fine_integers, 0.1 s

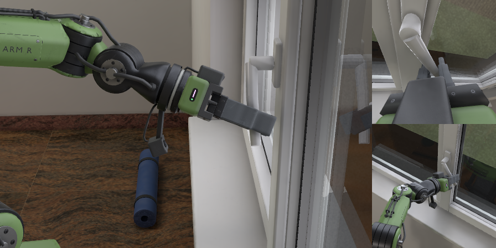R 449 -61 1395, 89 -31 -33, -13 -88 46, 23. Camera 235 -829 1786, 12 89 -44, 99 -14 -1
44923,-6083,139451,22284,1940,14547,2294

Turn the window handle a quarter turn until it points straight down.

45244,-3466,138617,23800,623,15826,35
